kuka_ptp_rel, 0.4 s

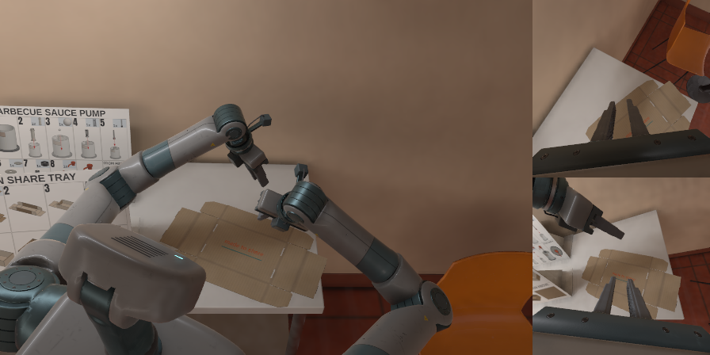R joints 62 26 -55 126 -121 96 76, 565 -11 239, 37 40 -84, 17 -92 -36, 26. L joints 63 20 -49 91 -123 98 24, 720 71 195, 27 -24 -93, -50 -86 7, 26. Torso joints 823. Camera -116 -219 1165, 64 21 -74, 36 -93 5

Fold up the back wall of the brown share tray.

R: PTP_REL {A1 -4.73, A2 -4.84, A3 -4.31, A4 -8.18, A5 -3.88, A6 -3.00, A7 -0.10}
R: GRIP(9.0)
L: PTP_REL {A1 1.98, A2 -8.63, A3 -5.29, A4 -16.09, A5 -3.91, A6 0.82, A7 3.42}
L: GRIP(9.0)
